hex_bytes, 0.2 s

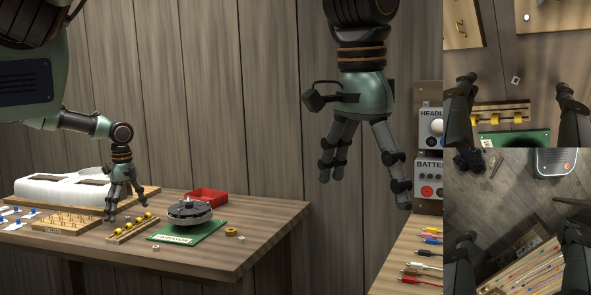R 171 201 671, 0 100 0, -39 0 92, 126, tips 0 -75 146, 12 74 147, -12 74 147. L -313 486 1513, 0 100 0, 58 0 81, 126, tips 0 73 147, 12 -72 148, -12 -72 147. Base. Camera 1323, -1 21 98, 100 7 0

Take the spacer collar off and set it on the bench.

800800800800800800000800800800800800800800800800800800800800800800000800800800800800800800800800800800800
